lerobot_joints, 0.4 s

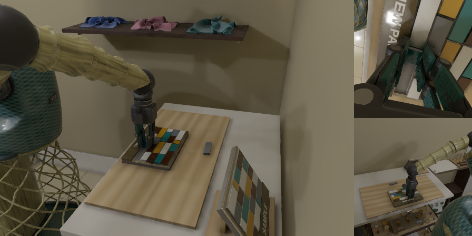R joints 124 35 50 123 -74 -61 -6, 594 -97 54, -1 0 -100, 99 -17 -1, 22. Torso joints 587. Base. Camera 835 -987 617, -12 88 -46, 99 13 -2
{"j1.pos": 123.8, "j2.pos": 35.1, "j3.pos": 50.5, "j4.pos": 123.3, "j5.pos": -74.5, "j6.pos": -60.9, "j7.pos": -5.7, "grip.pos": 20, "t1.pos": 587.0, "forward.pos": 0.0, "left.pos": 0.0, "turn_left.pos": 0.0}

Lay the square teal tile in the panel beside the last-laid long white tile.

{"j1.pos": 123.7, "j2.pos": 35.2, "j3.pos": 50.4, "j4.pos": 123.4, "j5.pos": -74.5, "j6.pos": -60.8, "j7.pos": -5.7, "grip.pos": 32, "t1.pos": 587.0, "forward.pos": 0.1, "left.pos": 0.0, "turn_left.pos": 0.0}
